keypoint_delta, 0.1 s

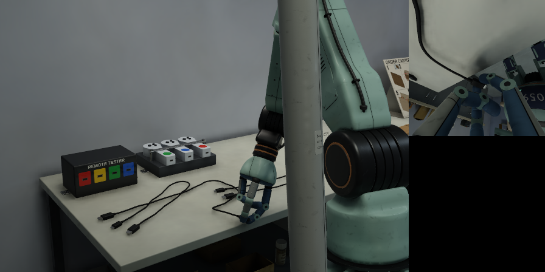R 103 502 994, -32 87 -38, 76 -1 -66, 22, tips 0 29 102, 13 6 147, -12 7 147. Base. Camera 525, 0 29 96, 100 -1 0

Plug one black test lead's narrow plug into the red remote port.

R507486511514500485494500506t500499500i492498496m507500497 B500500500
